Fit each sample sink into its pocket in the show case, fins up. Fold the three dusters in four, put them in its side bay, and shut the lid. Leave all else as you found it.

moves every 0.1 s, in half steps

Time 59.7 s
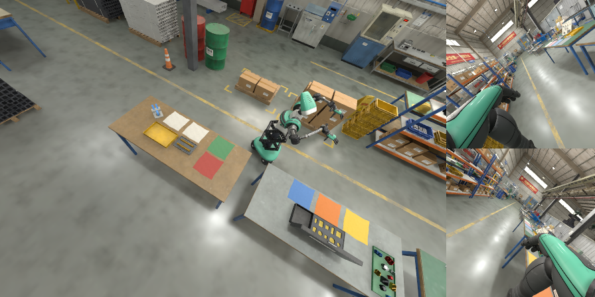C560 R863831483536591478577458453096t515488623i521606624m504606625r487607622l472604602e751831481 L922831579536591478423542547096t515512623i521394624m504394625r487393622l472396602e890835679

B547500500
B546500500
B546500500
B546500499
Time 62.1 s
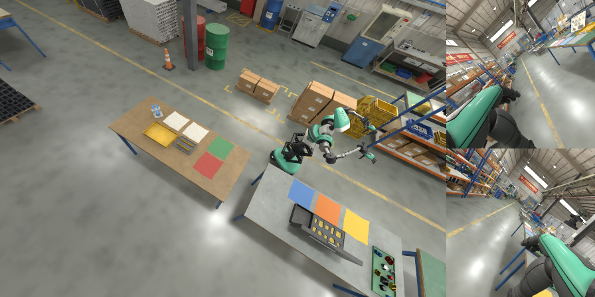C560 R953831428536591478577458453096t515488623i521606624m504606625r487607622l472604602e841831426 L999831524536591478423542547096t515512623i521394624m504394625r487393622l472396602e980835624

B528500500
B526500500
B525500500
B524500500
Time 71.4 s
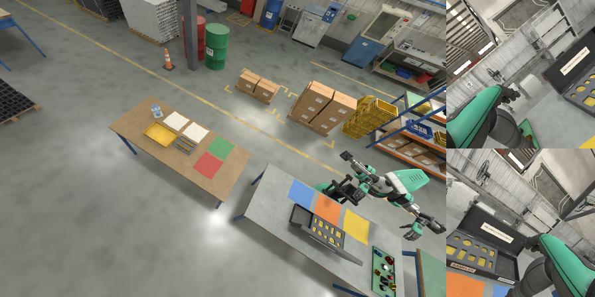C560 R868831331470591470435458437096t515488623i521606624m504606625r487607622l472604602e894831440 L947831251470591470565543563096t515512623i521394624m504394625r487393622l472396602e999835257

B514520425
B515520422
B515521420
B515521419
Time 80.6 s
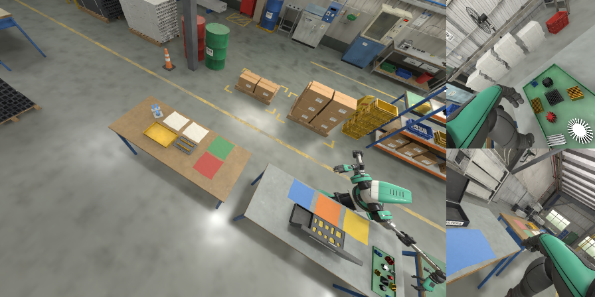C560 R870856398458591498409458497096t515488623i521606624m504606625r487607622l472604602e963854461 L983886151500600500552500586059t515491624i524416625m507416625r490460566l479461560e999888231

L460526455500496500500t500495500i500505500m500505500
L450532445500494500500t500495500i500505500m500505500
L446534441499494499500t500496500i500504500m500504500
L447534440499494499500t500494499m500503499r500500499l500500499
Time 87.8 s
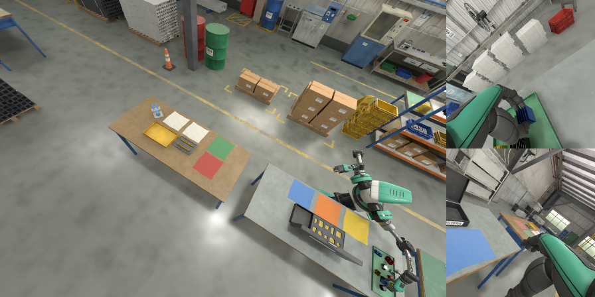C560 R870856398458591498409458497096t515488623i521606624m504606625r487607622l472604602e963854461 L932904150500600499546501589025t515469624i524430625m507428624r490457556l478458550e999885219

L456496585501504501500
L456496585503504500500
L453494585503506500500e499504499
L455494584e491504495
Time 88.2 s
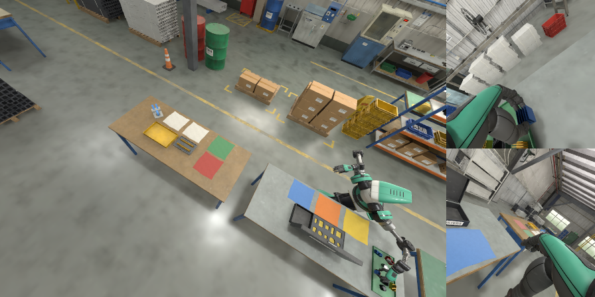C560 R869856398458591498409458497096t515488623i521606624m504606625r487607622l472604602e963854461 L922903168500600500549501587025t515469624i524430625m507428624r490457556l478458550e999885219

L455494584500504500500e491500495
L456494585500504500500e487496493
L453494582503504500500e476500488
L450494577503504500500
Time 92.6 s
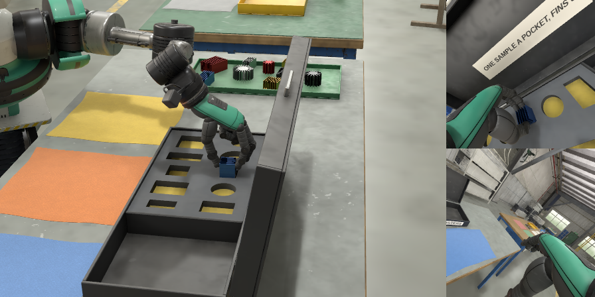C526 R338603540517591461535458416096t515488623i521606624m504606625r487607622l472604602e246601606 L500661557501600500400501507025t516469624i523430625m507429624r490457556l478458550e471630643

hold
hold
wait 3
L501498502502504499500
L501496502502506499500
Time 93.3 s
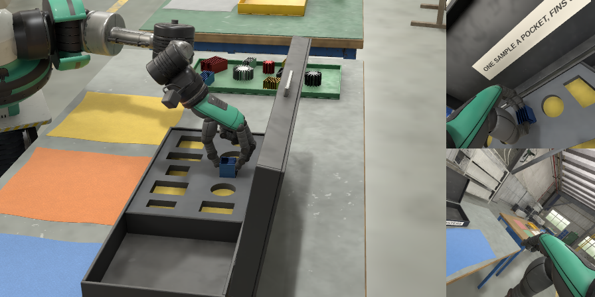C526 R338603540517591461535458416096t515488623i521606624m504606625r487607622l472604602e246601606 L500661557502600501400502509025t516469624i523430625m507429624r490457556l478458550e471630643

L502496504500504500500t501484495m499505499
hold
L501500502
L501502502
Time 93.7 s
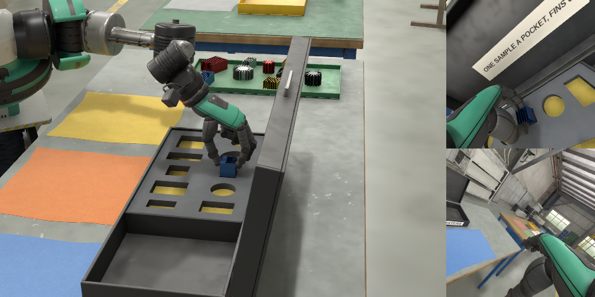C526 R338603540517591461535458416096t515488623i521606624m504606625r487607622l472604602e246601606 L501661558502600501401501510025t515469624i523430625m506428624r490457556l478458550e472630644

L501504502
L500504500
L500506500
L500508500
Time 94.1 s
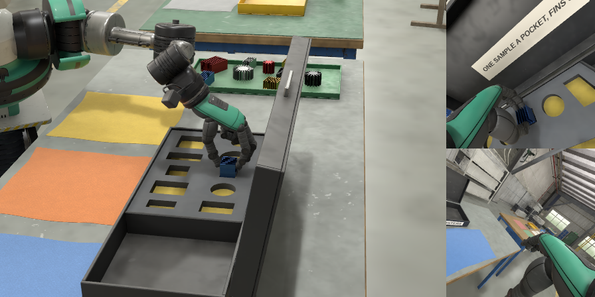C526 R338602540517591461535458416096t515488623i521606624m504606625r487607622l472604602e246600606 L501661558502600501401502510025t515469624i523430625m506428624r490457556l478458550e472630644

L501510502
L501498502
hold
hold
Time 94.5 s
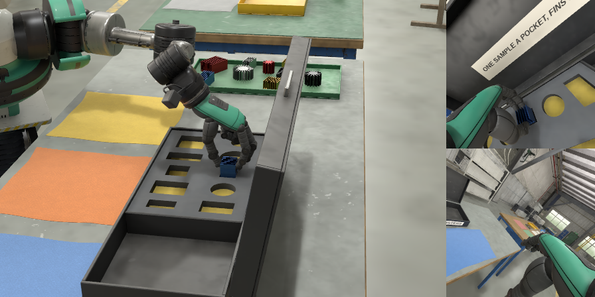C526 R338603540517591461535458416096t515488623i521606624m504606625r487607622l472604602e246601606 L501661558502600501401501510025t515469624i523430625m506428625r490457556l478458550e472630644

L500500500
hold
hold
hold
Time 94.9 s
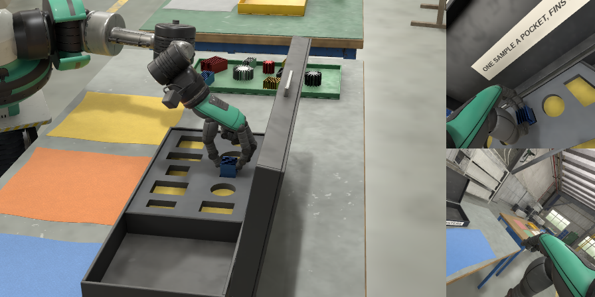C526 R338603540517591461535458416096t515488623i521606624m504606625r487607622l472604602e246601606 L501662558502600501401501510025t515469624i523430625m506428625r490457556l478458550e472630644

L500500500
L499502498
hold
hold
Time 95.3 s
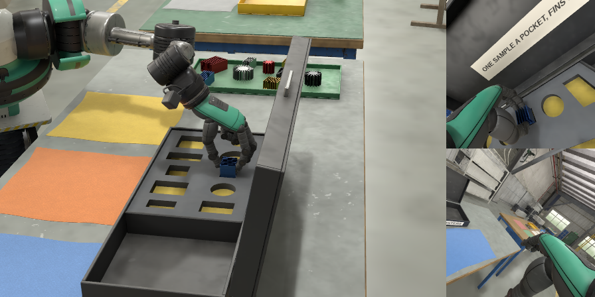C526 R338603540517591461535458416096t515488623i521606624m504606625r487607622l472604602e246601606 L501662557502600501401501510025t515469624i523430625m506428625r490457556l478458550e472630644

L500502500
hold
L499502498
hold
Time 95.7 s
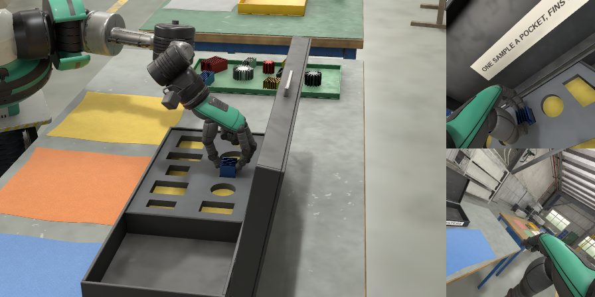C526 R338603540517591461535458416096t515488623i521606624m504606625r487607622l472604602e246601606 L501662557502600501401501510025t515469624i523430625m506428624r490457556l478458550e472630644

L500502500
hold
hold
L500504500
hold
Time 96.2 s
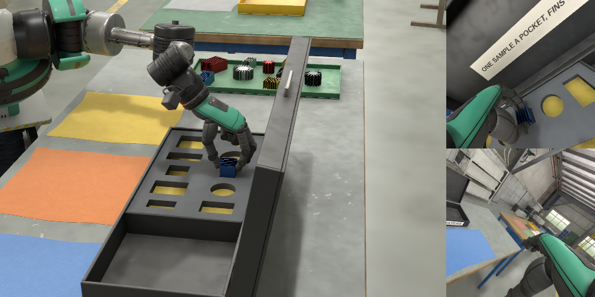C526 R338603540517591461535458416096t515488623i521606624m504606625r487607622l472604602e246601606 L501662557502600501401502510025t515469624i523430625m506428624r490457556l478458550e472630644

L500502500
hold
hold
hold
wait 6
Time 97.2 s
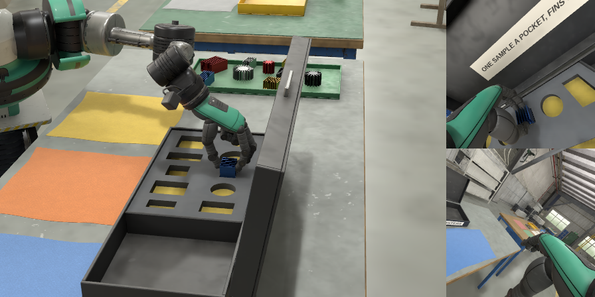C526 R338603540517591461535458416096t515488623i521606624m504606625r487607622l472604602e246601606 L501662557502600501401501510025t515469624i523430625m506428624r490457556l478458550e472630643

L501496502t502479492i499515496m500509497
L501492502t503477492m500510497
L500492500i498516496
hold
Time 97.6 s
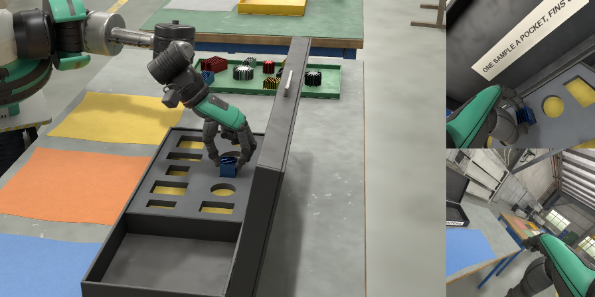C526 R338603540517591461535458416096t515488623i521606624m504606625r487607622l472604602e246601606 L501661557501600501401501510025t514469624i524431625m506429624r490457556l478458550e472630643

hold
hold
L500498500498500501500
L502498504489498505500
L503498505481496507500
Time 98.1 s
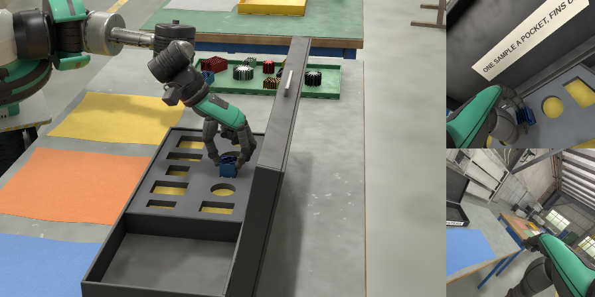C526 R338603540517591461535458416096t515488623i521606624m504606625r487607622l472604602e246601606 L501661557500600498400500510025t514469624i523431625m506429624r490457556l478458550e472630645

L503500505485496505500
hold
L498502501
L498504501
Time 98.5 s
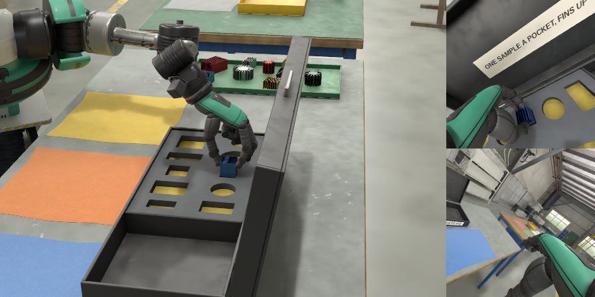C526 R338603540517591461535458416096t515488623i521606624m504606625r487607622l472604602e246601606 L501661557498600491400498508025t514469624i523431625m506429624r490457556l478458550e474631648

L500506500
L500506500
L500506500
L500506500
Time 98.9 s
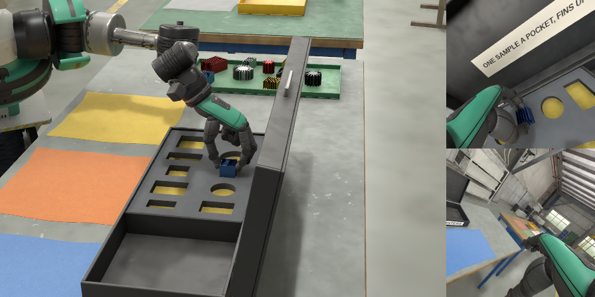C526 R338603540517591461535458416096t515488623i521606624m504606625r487607622l472604602e246601606 L501662557498600491400498508025t514469624i523431625m506429624r490457556l478458550e474632648

L501506502
L501506502
L500506500
L500506500
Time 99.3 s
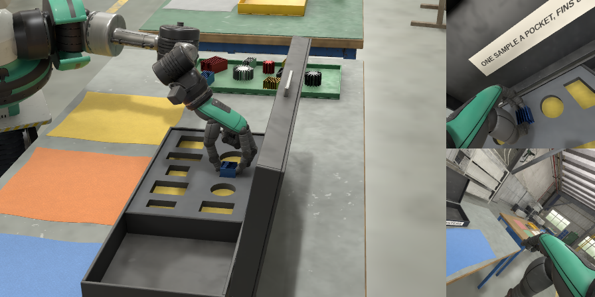C526 R338603540517591461535458416096t515488623i521606624m504606625r487607622l472604602e246601606 L501664557498600491400498508025t514469624i523431625m506429624r490457556l478458550e474633648

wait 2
Lt503482494i499512497m500507498
Lt501494498i500504499m500503499
Lt500501500i500499500m500499500
Lt500501500
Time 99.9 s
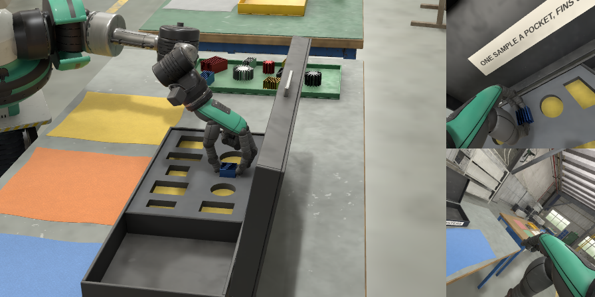C526 R338603540517591461535458416096t515488623i521606624m504606625r487607622l472604602e246601606 L501664557498600491400499508028t514472624i524430625m506428624r490457556l478458550e474633648

Lt500501500i500498500m500498500
Lt500501500i500498500m500497500
Lt500503500i500496500m500495500
Li500497500m500495500
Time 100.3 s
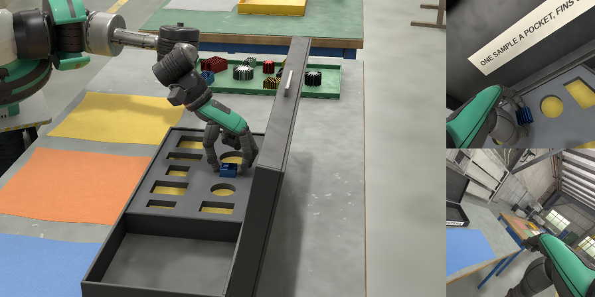C526 R338603540517591461535458416096t515488623i521606624m504606625r487607622l472604602e246601606 L501664557498600491400499508034t514474624i524426625m506425624r490457556l478458550e474633648

Li499500500m500496501
Li500501500m500497501
hold
hold
L500480500t500509500i500495500m500492500r500501502l500500503
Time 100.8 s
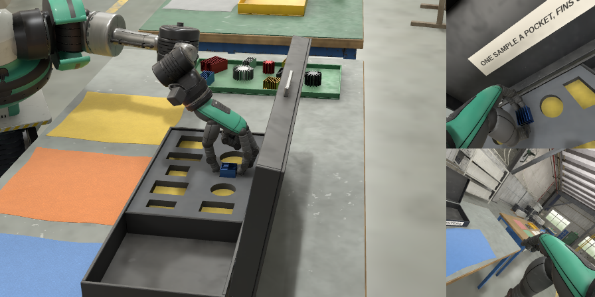C526 R338603540517591461535458416096t515488623i521606624m504606625r487607622l472604602e246601606 L501664557498600491400499508036t514475624i524427625m506422625r490457556l478458551e474633648

L499458503t501514500i500490500m500485500r500502506l500501503
L500442513t501513500m500492500r500501504l501502506
L498438528502500499500m500500501r500503504l500501503
L498454555504500498500i500498500m500505500r500502504l501502503e516482537
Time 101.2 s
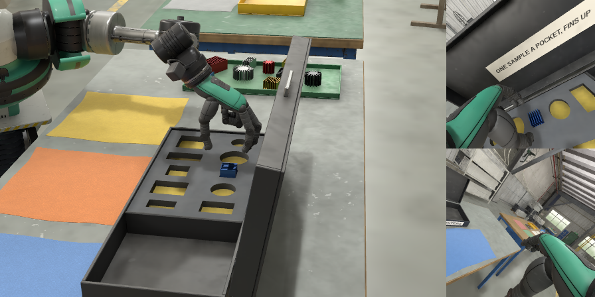C526 R338603540517591461535458416096t515488623i521606624m504606625r487607622l472604602e246601606 L501652562498600492400499508060t515489624i524417625m506413625r490460562l478460556e474629649

L499478579504500500500m500504500l501501503e524492562
L500492591506500499500r500500502e525500577
L500494596506500499500r500500502
L499494597507498501500l500500501
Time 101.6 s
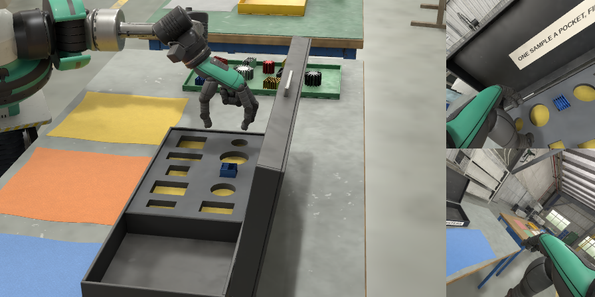C526 R338603540517591461535458416096t515488623i521606624m504606625r487607622l472604602e246601606 L501650581500600495400500508059t515490624i524416625m506416625r490461565l479461559e479629664

L499494597507498501500r500499501
L504496594507498501500
L513498594504496500500
L523498591504494500500
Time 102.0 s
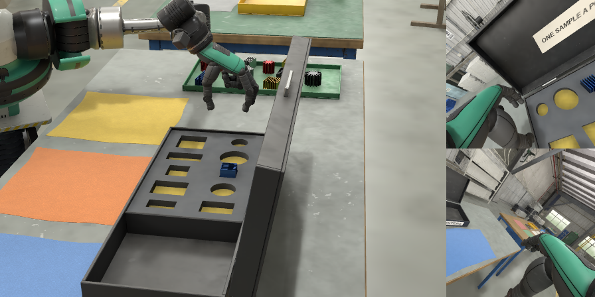C526 R338603540517591461535458416096t515488623i521606624m504606625r487607622l472604602e246601606 L503649602500600499400501505059t515490624i524416625m506416625r490460566l479461559e481629682

L533498589503494501500
L539498588501492502500
L541500587501490502500
L541500587502490499500
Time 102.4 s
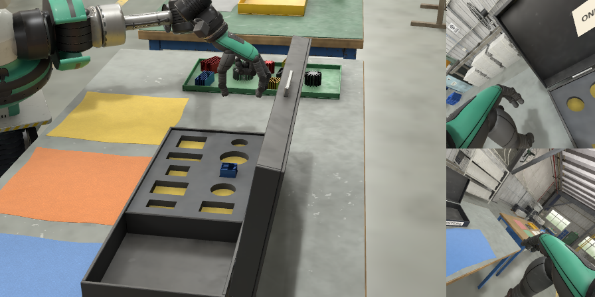C526 R338603540517591461535458416096t515488623i521606624m504606625r487607622l472604602e246601606 L511649620500600500400500499059t515490624i524416625m506416625r490460566l479461559e478629699

L542500586500492500500
L542500586500492500500
L542500586500490500500e473504558
L541500587500490500500
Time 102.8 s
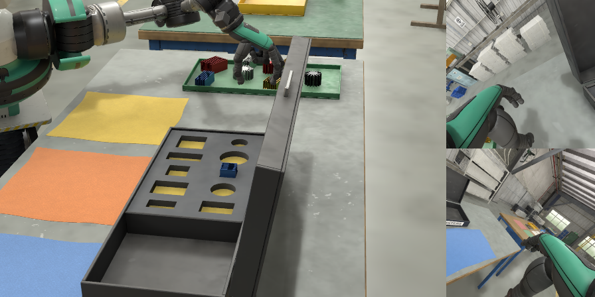C526 R338603540517591461535458416096t515488623i521606624m504606625r487607622l472604602e246601606 L520649639500600499400500492059t515490624i524416625m506416625r490460566l479461559e472628713

L542500586500490500500
L542500586502492499500
L542500586502492499500
L546502584500490500500
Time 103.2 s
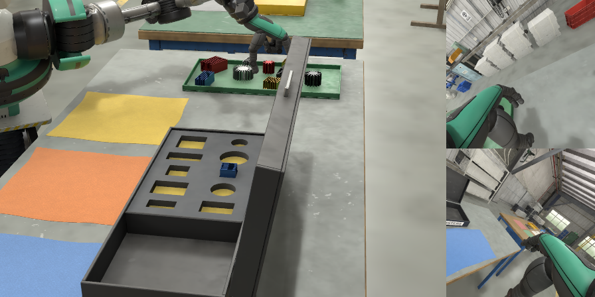C526 R338603540517591461535458416096t515488623i521606624m504606625r487607622l472604602e246601606 L530649658500600500401500486059t515490624i524416625m506416625r490460566l479461559e465629724

L550506583500488500500
L551508580500488500500e483506520
L552510579500488500500
L554512578502490499500
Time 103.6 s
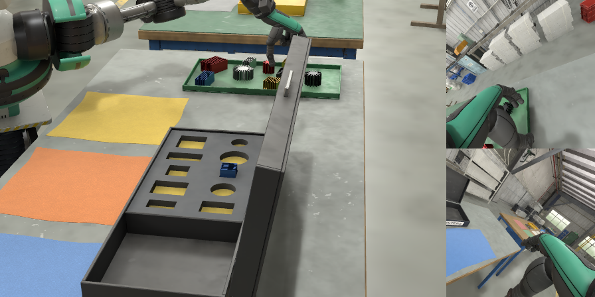C526 R338603540517591461535458416096t515488623i521606624m504606625r487607622l472604602e246601606 L541651675499600500403499477059t515490624i524416625m506416625r490460566l479461559e461629728

L554512578502490499500
L554510578500488500500
L554510578499488498500
L553512576501488497500
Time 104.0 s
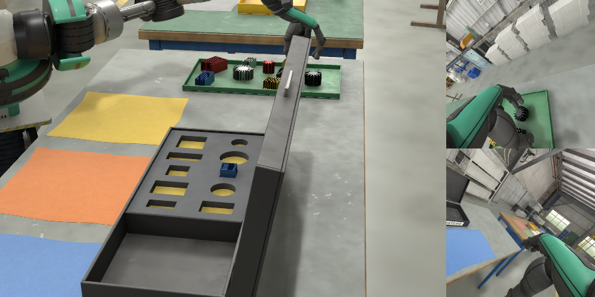C526 R338603540517591461535458416096t515488623i521606624m504606625r487607622l472604602e246601606 L553654692499600499405499470059t515490624i524416625m506416625r490460566l479461559e460629729

L551512575502488499500
L542518562502490499500e509506491
L530526543
L517530521499498498500
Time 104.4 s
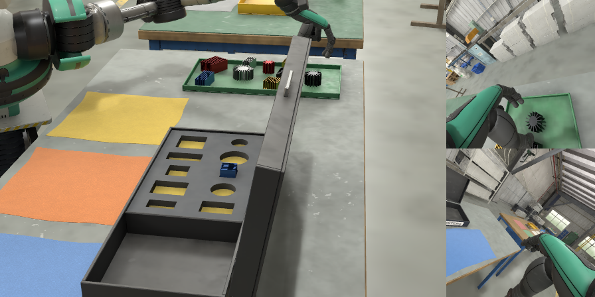C526 R338602540517591461535458416096t515488623i521606624m504606625r487607622l472604602e246601606 L561659704499600500407499464059t515490624i524416625m506416625r490460566l479461559e462629728

L505530506
L500518500
hold
hold
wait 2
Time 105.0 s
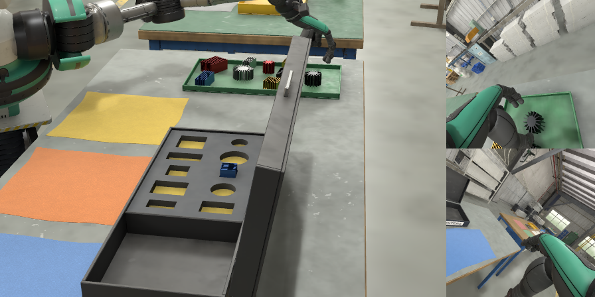C526 R338603540517591461535458416096t515488623i521606624m504606625r487607622l472604602e246601606 L562662704500600499407500464059t515490624i524416625m506416625r490460566l479461559e461630728

L500502500500498500500
L497506499
L497510499502498499500
L500510500502496499500
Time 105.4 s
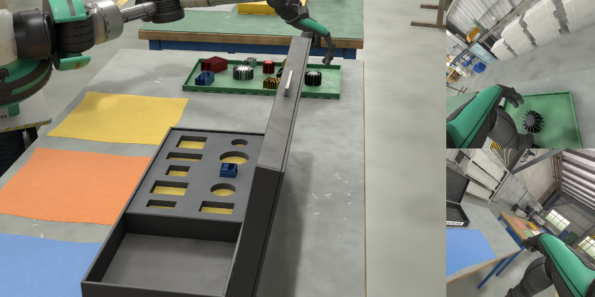C526 R338603540517591461535458416096t515488623i521606624m504606625r487607622l472604602e246601606 L561663704500600500407500463059t515490624i524416625m506416625r490460566l479461559e461630729

L500510500500496500500
L498512501500496500500
L498512501
L498510501501498502500
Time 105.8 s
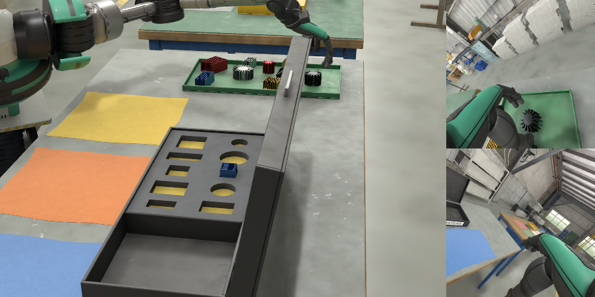C526 R338603540517591461535458416096t515488623i521606624m504606625r487607622l472604602e246601606 L561666704500600500408500460059t515490624i524416625m506416625r490460566l479461559e461630729

L500510500500498500500
L499510498500498500500
L498510501500498500500
L498510501
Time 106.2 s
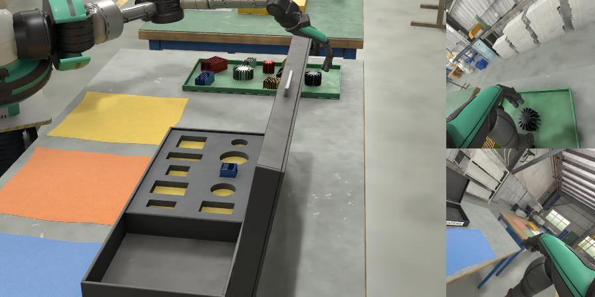C526 R338603540517591461535458416096t515488623i521606624m504606625r487607622l472604602e246601606 L561668704500600500409500459059t515490624i524416625m506416625r490460566l479461559e461630729

L500512500
L500512500
L500510500
L500508500
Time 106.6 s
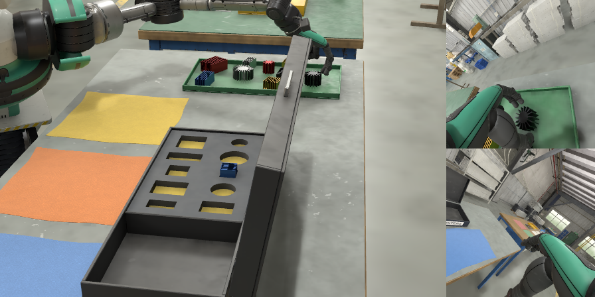C526 R338603540517591461535458416096t515488623i521606624m504606625r487607622l472604602e246601606 L561671704500600500409500459059t515490624i524416625m506416625r490460566l479461559e461630729

L500508500
hold
hold
hold
L500500500t500495500i500505500m500504500
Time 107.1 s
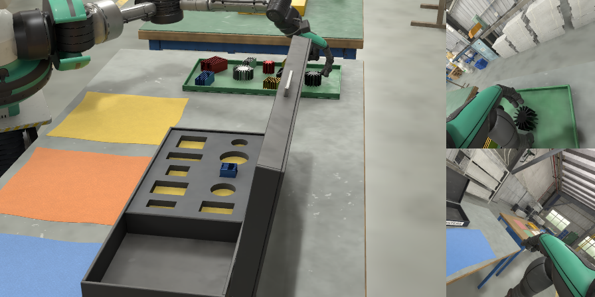C526 R338603540517591461535458416096t515488623i521606624m504606625r487607622l472604602e246601606 L561672704500600500409500459059t515490624i524417625m506416625r490460566l479461559e461630729

Lt500494500m500505500
Li500505500m500505500
Lt500496500i500505500m500505500
Lt500496500i500505500m500505500
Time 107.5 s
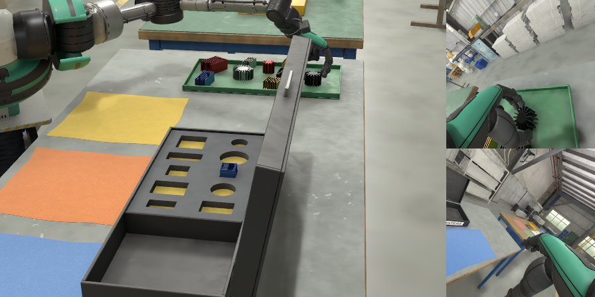C526 R338603540517591461535458416096t515488623i521606624m504606625r487607622l472604602e246601606 L561672704500600500409500459045t515484624i524424625m506423625r490460566l479461559e461630729

Li500505500m500505500
Lt500497500i500504500m500505500
Lt500501500i500499500m500505500
Lt500493499i500503499m500502499
Lt501481497i499508499m500506498r500500497l500499498
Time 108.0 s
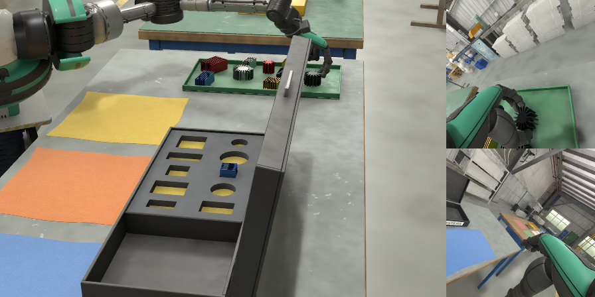C526 R338603540517591461535458416096t515488623i521606624m504606625r487607622l472604602e246601606 L561672704500600500409500459042t515483624i524426625m506427625r490460566l479461559e461630729

Lt502471493i499513497m500511496l501500497
Lt503472493i498514497m500513496r500500497l501500497
Lt503472493i498516497m499515496r500500497l501500498
Lr500500497l500500498
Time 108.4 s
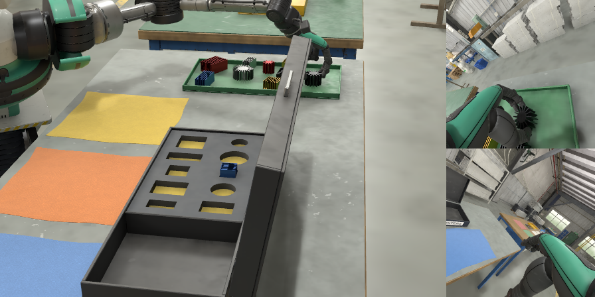C526 R338603540517591461535458416096t515488623i521606624m504606625r487607622l472604602e246601606 L561672703500600500409500459038t515480624i524427625m506427625r490460562l479461556e461630729

Lt503472492r500500497l500500498
Lt503471492r500500497l500500498
hold
L498492501m500513495r500499498l500499498
